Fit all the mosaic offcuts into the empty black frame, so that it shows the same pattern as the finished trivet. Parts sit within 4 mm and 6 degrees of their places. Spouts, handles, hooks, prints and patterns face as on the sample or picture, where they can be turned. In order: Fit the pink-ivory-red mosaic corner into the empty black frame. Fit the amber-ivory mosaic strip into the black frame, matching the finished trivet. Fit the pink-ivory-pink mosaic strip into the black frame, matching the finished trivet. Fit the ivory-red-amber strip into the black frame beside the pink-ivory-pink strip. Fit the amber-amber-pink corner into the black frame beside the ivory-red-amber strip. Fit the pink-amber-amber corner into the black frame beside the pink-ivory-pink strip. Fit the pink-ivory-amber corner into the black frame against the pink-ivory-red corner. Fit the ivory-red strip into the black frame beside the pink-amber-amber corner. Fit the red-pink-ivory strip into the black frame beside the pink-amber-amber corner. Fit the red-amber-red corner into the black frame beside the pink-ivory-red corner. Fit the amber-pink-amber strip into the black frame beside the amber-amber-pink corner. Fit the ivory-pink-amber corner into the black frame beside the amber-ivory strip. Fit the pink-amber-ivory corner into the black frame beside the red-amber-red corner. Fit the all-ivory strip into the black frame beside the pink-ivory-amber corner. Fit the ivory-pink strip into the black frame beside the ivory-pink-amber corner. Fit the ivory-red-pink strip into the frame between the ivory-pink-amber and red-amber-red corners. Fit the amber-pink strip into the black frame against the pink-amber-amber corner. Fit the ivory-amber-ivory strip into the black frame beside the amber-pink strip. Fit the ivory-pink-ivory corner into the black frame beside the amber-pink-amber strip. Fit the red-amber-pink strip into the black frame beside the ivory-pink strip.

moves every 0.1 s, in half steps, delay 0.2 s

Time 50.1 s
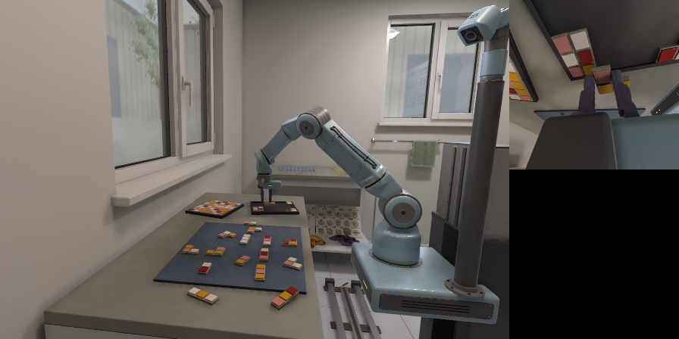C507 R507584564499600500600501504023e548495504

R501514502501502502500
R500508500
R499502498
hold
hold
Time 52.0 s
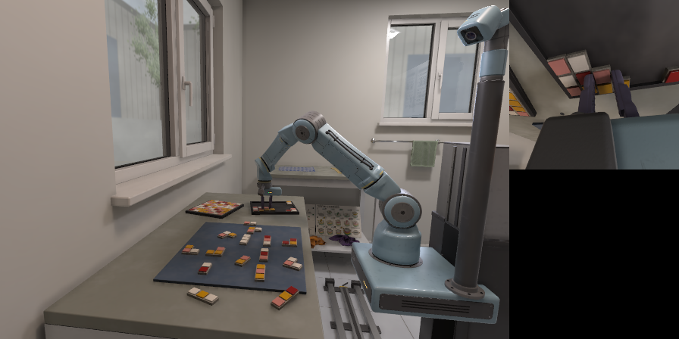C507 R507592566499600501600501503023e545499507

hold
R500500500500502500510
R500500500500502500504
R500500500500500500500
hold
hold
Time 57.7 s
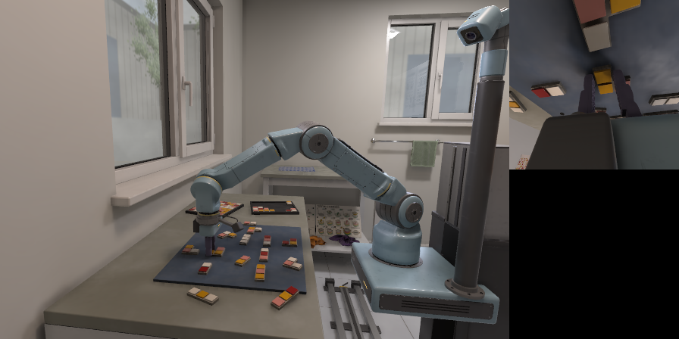C507 R462592446500600500514500599024e536508454

R500496500498500501494
R500490500
R501476504e507490496
R502466511500504500500
R509462528500510500500
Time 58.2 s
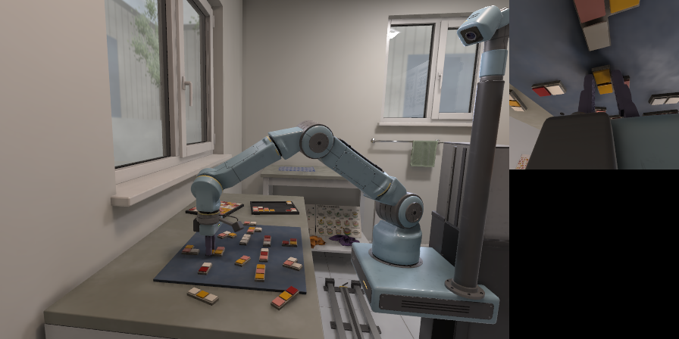C507 R462591446499600499514501599024e537507454

R513468553502514499500
R520478578500522500500
R525490596500528500500
R527496611500532500500
R528500613499532498500
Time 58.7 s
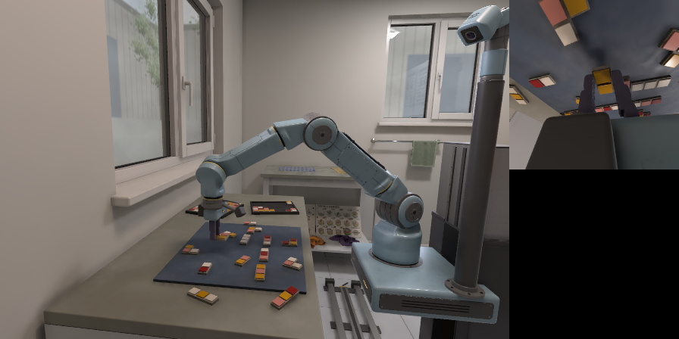C507 R465583456499600499525501597023e540501458

R528500613499532498500
R529500615502534499500
R528500613502534499500
R528500613500534500500
R529500617500532500500
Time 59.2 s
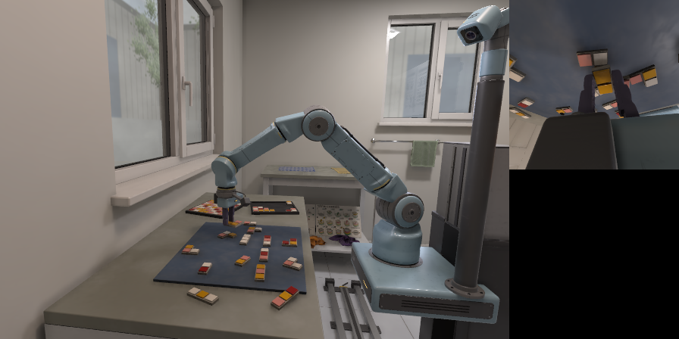C507 R472583488499600499553501585023e543495471

R529498617500534500500
R528500616500534500500
R529500615500534500500
R528500613500532500500
R527500614502532499500
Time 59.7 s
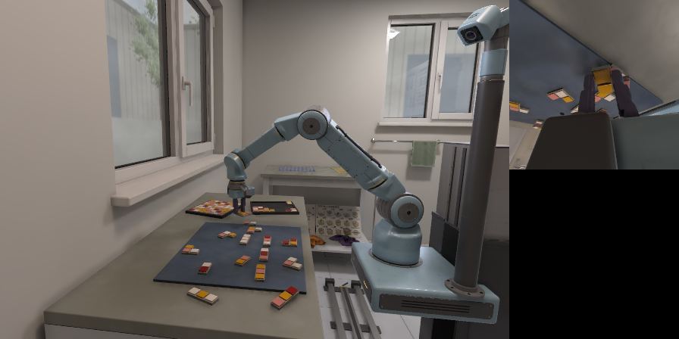C507 R479583519499600499577501563023e543495484

R528500613500534500500e491522552
R528500613500534500500
R528500616500534500500
R528502616501534502500
R528500613501532502500
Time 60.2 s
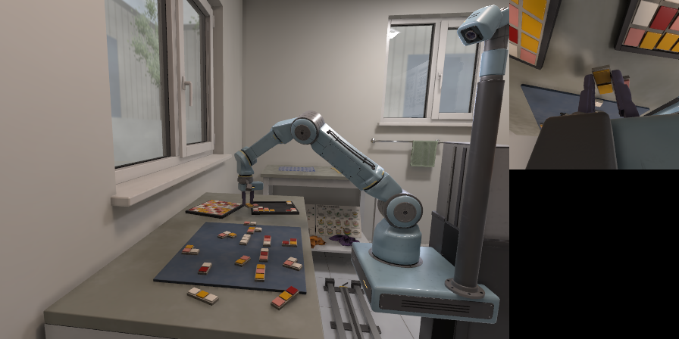C507 R486583550499600499593501536023e541500499

R526500605500530500500
R520504585500524500500
R515510564500518500500
R510518537500510500500
R504528517500506500500
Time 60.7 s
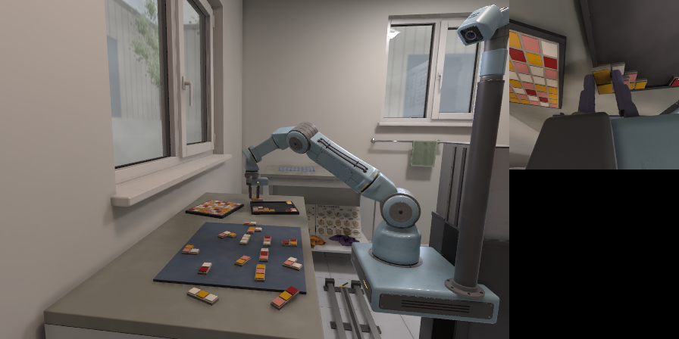C507 R493583579499600500600501509023e541509517

R501522504
R501514502
R500506500
hold
hold
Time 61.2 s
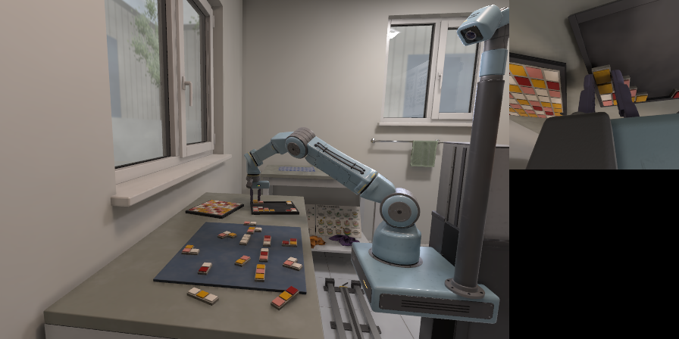C507 R494588585499600500600501503023e540514522

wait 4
R500502500
R501504502502502499500
R501508502
R500510500500502500500
R499512498
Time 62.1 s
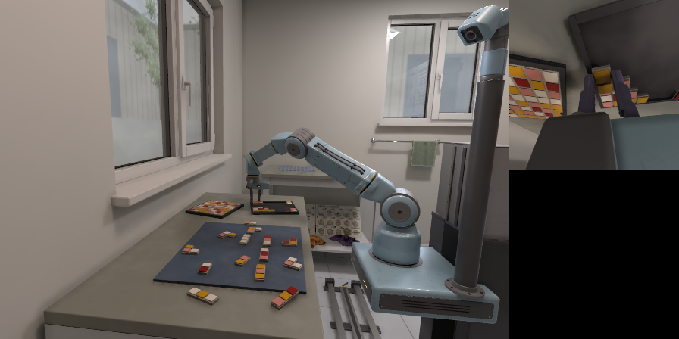C507 R494589585499600500600501503023e540514521

R500514500
R497512499
R496508498
hold
R498502497
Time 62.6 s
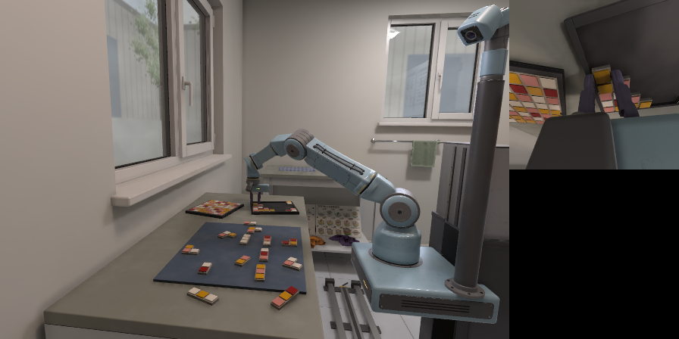C507 R494592585499600500600501502023e539515522

hold
hold
hold
R499500498500500500510
R499500498500500500504
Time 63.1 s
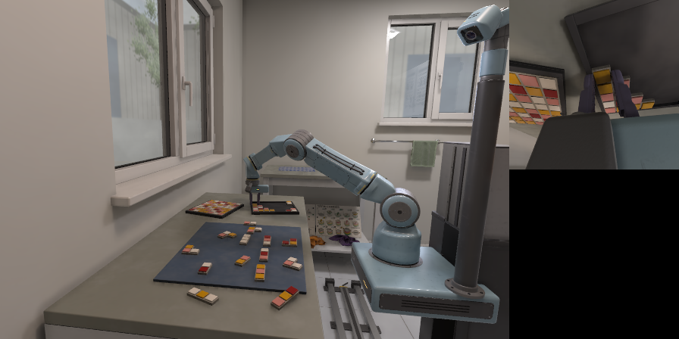C507 R493593584499600500600501502023e539516521

R500500500
hold
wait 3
R500498500
R498496501
R498492501
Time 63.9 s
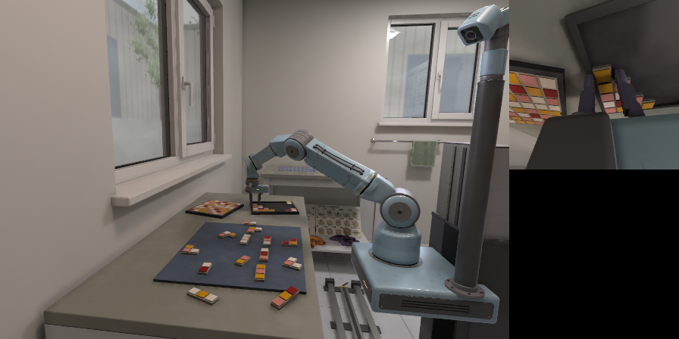C507 R493593584499600500600501502028e539516521

R501484497500500500529
R500470493500498500500
R493464478500494500500
R487464458500490500500
R481472434500484500500
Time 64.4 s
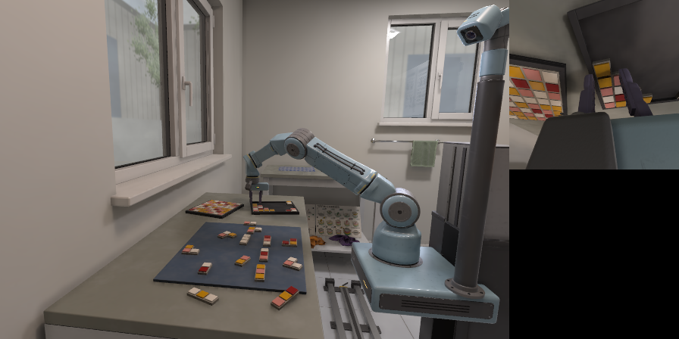C507 R493589583499600500600501502039e540514520

R474482409500478500500
R469494391500472500500
R468498385500470500500
R466500379500470500500e497474426
R466500382499472498500e496482428
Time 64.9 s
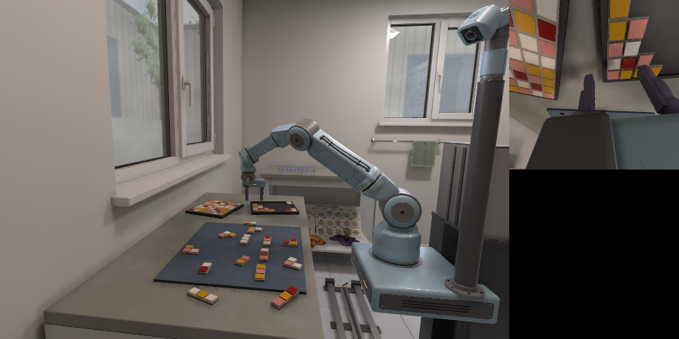C507 R488583564499600500598501519057e540504507

R465500380500470500500
R468500385500470500500
R467500380500470500500
R466500382500470500500
R466500382500470500500
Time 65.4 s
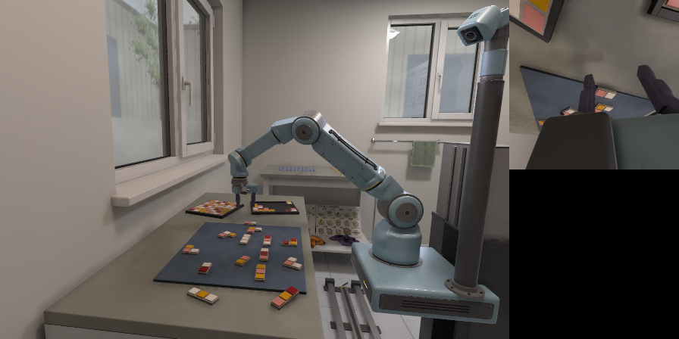C507 R479583531499600500589501546057e541498489

R466500382500470500500
R468500385500470500500
R468500389499472498500
R473502403499476498500
R477506422498480501500
